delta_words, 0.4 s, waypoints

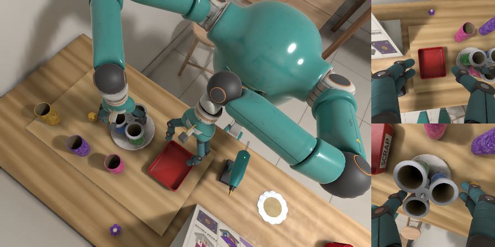R -120 699 289, 0 100 -1, -100 0 8, 106, tips 0 -62 146, 12 62 147, -12 62 147. L 59 608 172, -29 91 -30, -72 0 70, 73, tips 0 46 145, 12 -44 147, -12 -44 147. Base. Camera 812, 11 92 37, 99 -12 0

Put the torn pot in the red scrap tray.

R left 1 away 1 close 21t500511500i500488499m500488499 L right 0 open 1t500500500i500500500m500500500 B500500500
